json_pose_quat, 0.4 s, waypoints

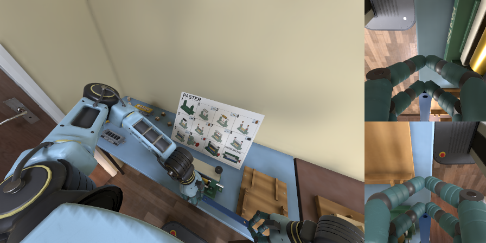R 274 -164 84, -1 33 -94, -100 0 1, 0, tips 19 -7 130, 19 6 131, -19 7 130, -19 -7 130. L 275 55 82, 0 -34 -94, 100 0 0, 0, tips 19 7 130, 19 -6 130, -19 -7 130, -19 6 130. Base. Camera 124 38 637, 62 34 -71, 48 -88 0
{"right": {"position": [0.274, -0.164, 0.084], "rotation": [0.117, -0.698, 0.696, 0.122], "gripper": 0.000, "thumb": [0.019, -0.007, 0.130], "index": [0.019, 0.006, 0.131], "middle": [-0.019, 0.007, 0.130], "ring": [-0.019, -0.007, 0.130]}, "left": {"position": [0.275, 0.055, 0.082], "rotation": [0.123, 0.696, 0.697, -0.121], "gripper": 0.000, "thumb": [0.019, 0.007, 0.130], "index": [0.019, -0.006, 0.130], "middle": [-0.019, -0.007, 0.130], "ring": [-0.019, 0.006, 0.130]}, "base": [0.000, 0.000, 0.000]}

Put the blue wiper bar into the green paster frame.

{"right": {"position": [0.277, -0.056, 0.073], "rotation": [0.123, -0.699, 0.693, 0.129], "thumb": [0.019, -0.005, 0.129], "index": [0.019, 0.003, 0.129], "middle": [-0.019, 0.003, 0.129], "ring": [-0.019, -0.004, 0.129]}, "left": {"position": [0.279, 0.158, 0.071], "rotation": [0.125, 0.696, 0.696, -0.126], "thumb": [0.019, 0.006, 0.130], "index": [0.019, -0.003, 0.129], "middle": [-0.019, -0.004, 0.129], "ring": [-0.019, 0.003, 0.129]}}
